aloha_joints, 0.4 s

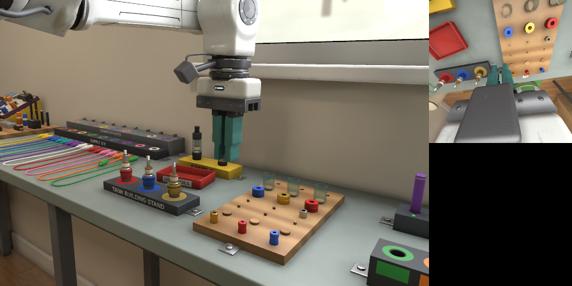R joints -88 56 89 91 -56 -92 -7, 706 258 103, -1 0 -100, 7 -100 0, 11. Torso joints 505. Base. Camera 277 -80 246, 74 63 -23, 65 -76 2
[-1.530, 0.980, 1.553, 1.592, -0.979, -1.604, -0.120, 0.12, 0.505, 0.000, 0.000, 0.000]

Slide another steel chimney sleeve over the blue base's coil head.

[-1.642, 1.043, 1.541, 1.475, -1.039, -1.557, 0.097, 0.09, 0.506, 0.000, 0.000, 0.000]
